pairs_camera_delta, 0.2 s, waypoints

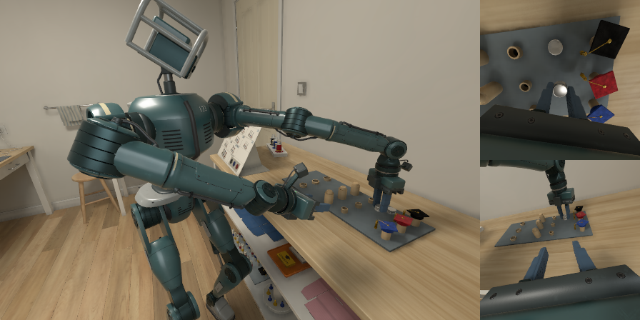R 208 115 587, 80 16 58, 53 29 -80, 48. L 482 158 743, 5 94 34, 6 34 -94, 26. Base. Camera 484, -5 -94 -34

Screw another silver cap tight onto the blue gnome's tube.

R: position x=+0 y=+0 z=+0 | L: position x=-2 y=-21 z=-8 rotation rx=+0.0 ry=+0.0 rz=+0.1 grip=-10
